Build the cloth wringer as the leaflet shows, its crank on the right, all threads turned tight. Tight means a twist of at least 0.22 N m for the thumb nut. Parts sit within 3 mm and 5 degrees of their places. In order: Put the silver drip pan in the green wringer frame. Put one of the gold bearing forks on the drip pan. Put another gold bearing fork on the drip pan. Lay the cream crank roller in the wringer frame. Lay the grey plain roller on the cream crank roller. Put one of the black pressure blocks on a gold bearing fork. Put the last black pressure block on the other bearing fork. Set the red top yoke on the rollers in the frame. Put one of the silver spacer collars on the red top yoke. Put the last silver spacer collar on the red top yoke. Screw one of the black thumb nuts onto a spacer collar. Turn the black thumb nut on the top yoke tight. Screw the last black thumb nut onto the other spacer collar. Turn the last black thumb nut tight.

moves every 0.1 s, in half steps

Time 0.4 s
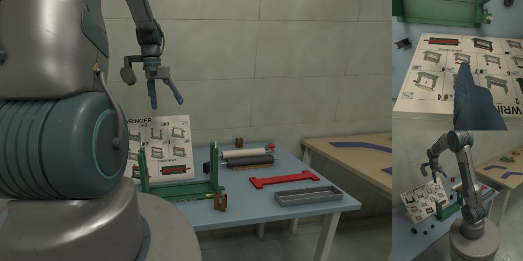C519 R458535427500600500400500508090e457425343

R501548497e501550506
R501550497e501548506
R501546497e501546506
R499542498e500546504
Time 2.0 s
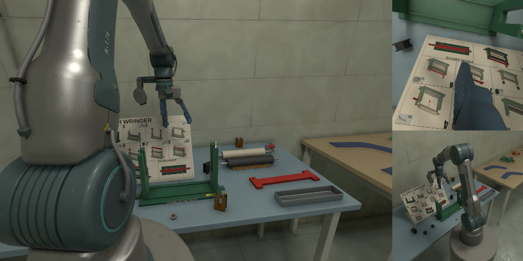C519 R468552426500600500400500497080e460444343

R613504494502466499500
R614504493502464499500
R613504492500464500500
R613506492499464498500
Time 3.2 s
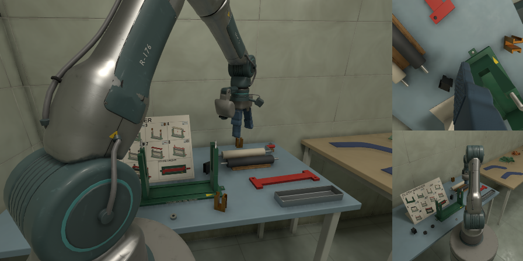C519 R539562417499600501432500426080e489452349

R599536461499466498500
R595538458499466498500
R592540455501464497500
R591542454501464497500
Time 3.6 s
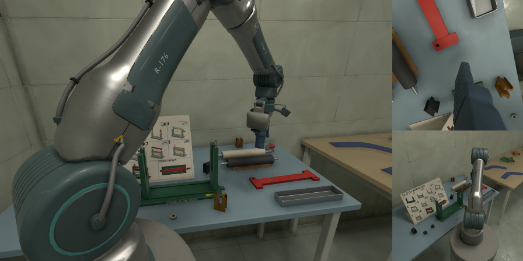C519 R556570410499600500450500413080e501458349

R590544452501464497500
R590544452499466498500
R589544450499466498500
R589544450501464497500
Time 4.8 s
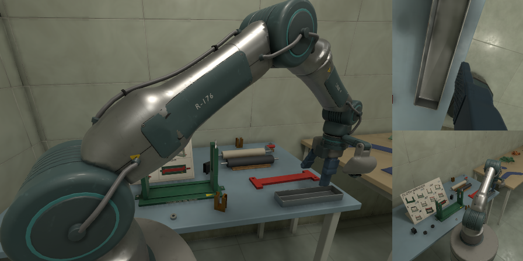C519 R605595385499600500514500401080e532484344

R499496498
hold
R497500499
R490518498
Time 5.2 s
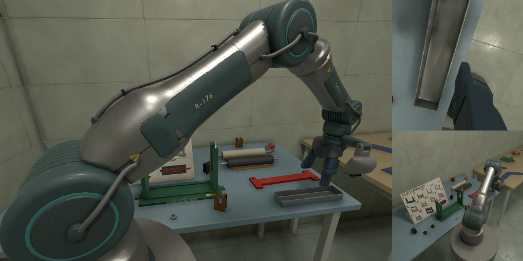C519 R605595385500600500513500401080e532484344

R481540499
R481556499
R486558499
R493546499
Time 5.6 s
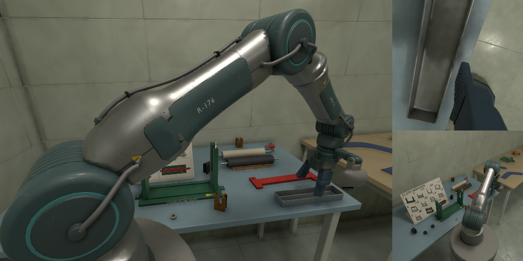C519 R602606385499600500513500401080e534488346

R497530499
R497522499
R497522499
R496520502
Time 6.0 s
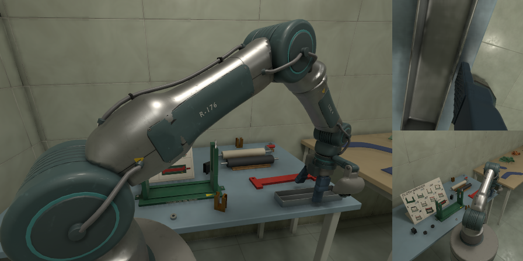C519 R602612386500600500513500401080e535491347

R497516504
R497508504
hold
hold
R499496498502500499460
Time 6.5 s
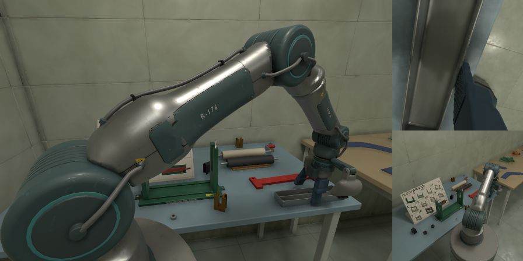C519 R602614386500600500513500401080e536493348

R499496498502500499460
R497496499500500500460
R497496499500500500460
R497498499500500500460
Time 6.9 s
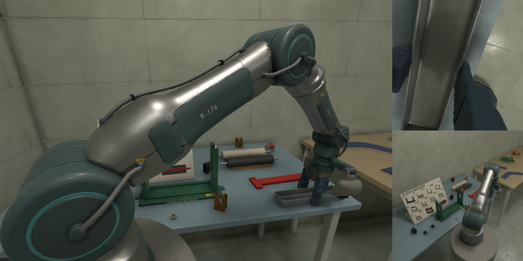C519 R602614386500600500513500401055e536493348

R498498496500500500490
R498498496499500498490
R498498496499500498490
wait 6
R496496497
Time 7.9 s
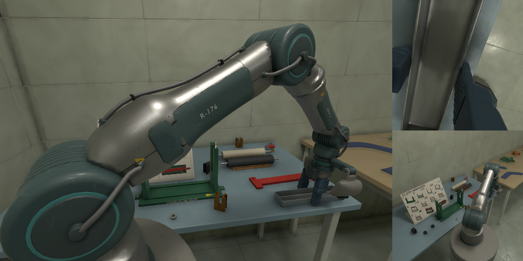C519 R602614386500600500513500401055e536493348

hold
hold
hold
R498472496
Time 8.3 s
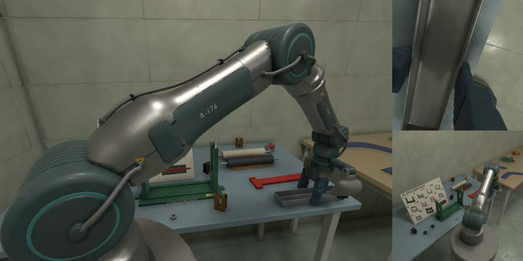C519 R602614386500600500513500401055e536493348

R496448500
R482424514
R467418531
R455416547
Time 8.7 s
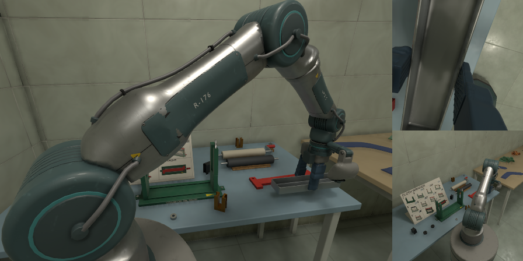C519 R598599390501600500513500401055e531484347

R445418554
R441420559
R439420560
R436424559
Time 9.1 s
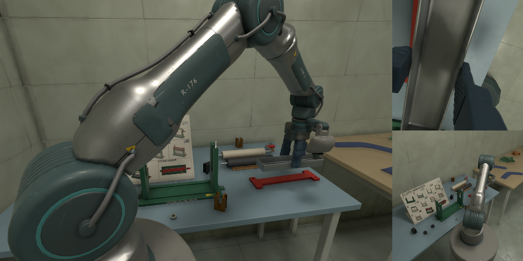C519 R587586401501600500513499401055e521475351

R435426560
R428428557
R424428552
R416432543
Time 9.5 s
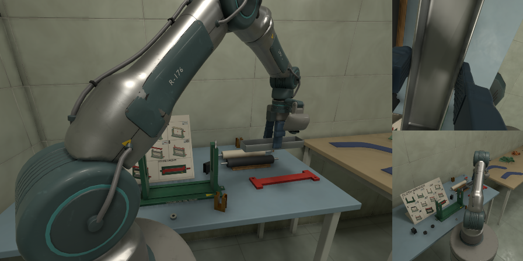C519 R571570414501600500513499401055e510467353

R410436535
R402444525
R398448518
R394454509
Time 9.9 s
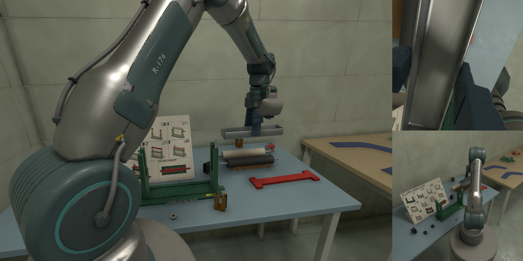C519 R551559419501600500513500401055e498458352

R392460501
R389468491
R388472485
R387476479
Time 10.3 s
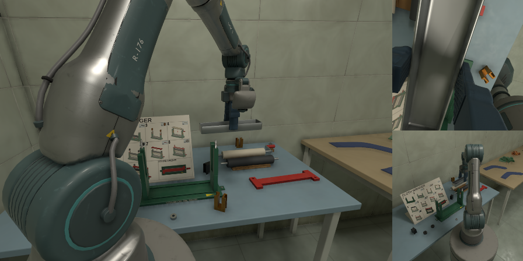C519 R529553418501600500513500401055e484449346

R388478476
R389480475
R396482476
R415486482
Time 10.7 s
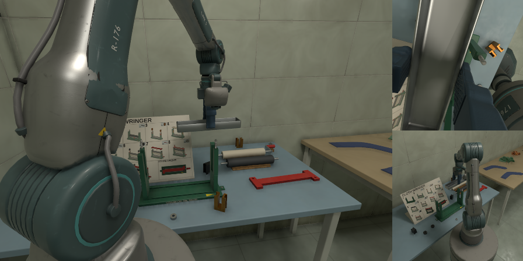C519 R507550413501600500513500401055e473443337

R441490486
R468492492
R488496495
hold
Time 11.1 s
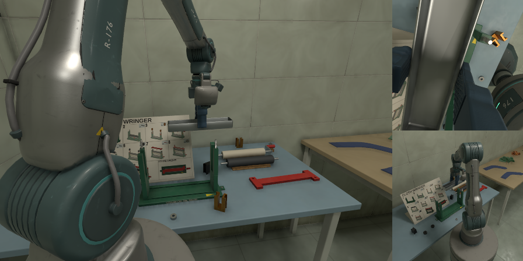C519 R502549412501600500513500401055e469441334

hold
R479496486
R458496473
R444494464
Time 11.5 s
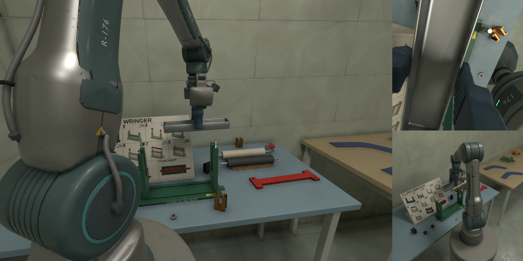C519 R497549409501600500513500401055e468440331

R441496461
R440498460
R441502461
R450516466
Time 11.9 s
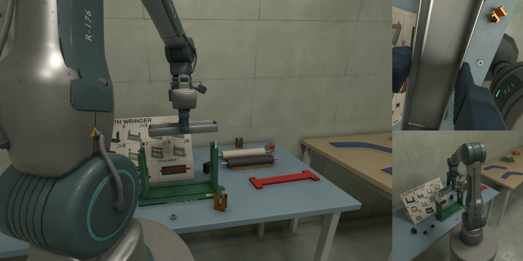C519 R486550402501600500513500401055e462437323

R463536472
R479554486
R493564495
R499574498
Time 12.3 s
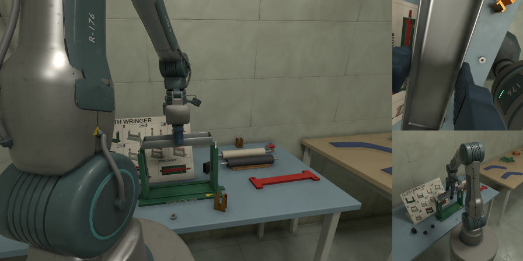C519 R481562399500600500513500401055e462438326

R500580496
R500588496
R498594496
R499596498
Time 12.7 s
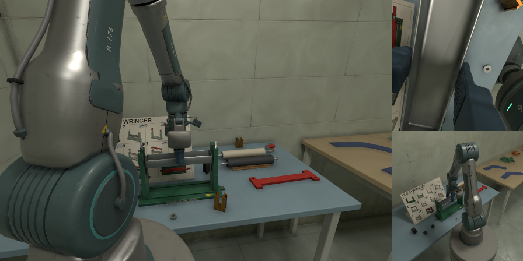C519 R481581399500600500513500401055e466442339

R499596498
R501594497
R500590496
R498572496
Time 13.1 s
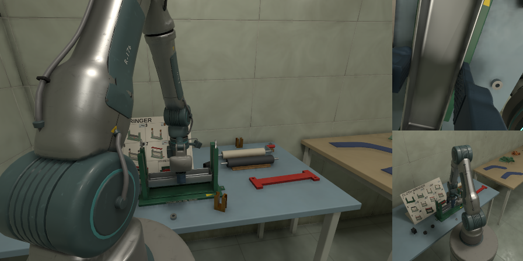C519 R481599399500600500514500401055e470451355

R498552496
R499524498
hold
R499496498
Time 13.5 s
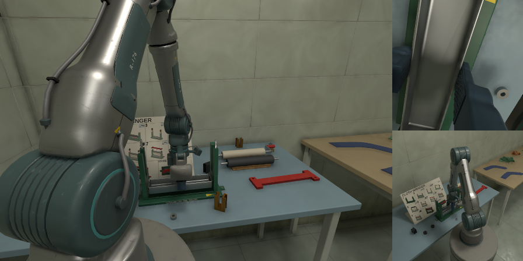C519 R481606399500600500514500401055e471455361

hold
hold
R498506501
R496514502
R496516502
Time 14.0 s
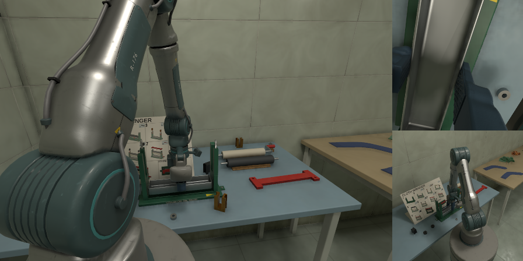C519 R481608399500600500513500401055e472456362

R498514501500498500500
R499514498
R499512498
R499506498
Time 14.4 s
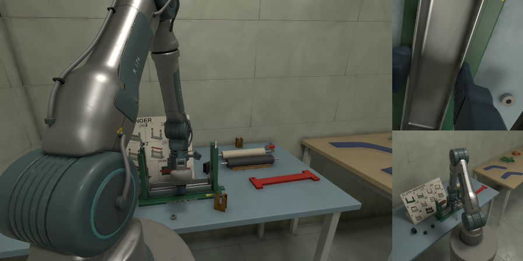C519 R481611399500600500514500401055e472459365

hold
hold
R499504498500500500514
hold
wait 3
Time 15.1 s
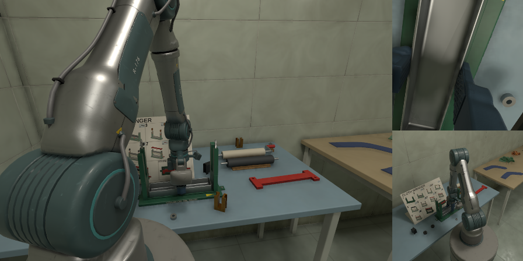C519 R481611399500600500514500401055e472459365

hold
R499500498
hold
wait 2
R500472496
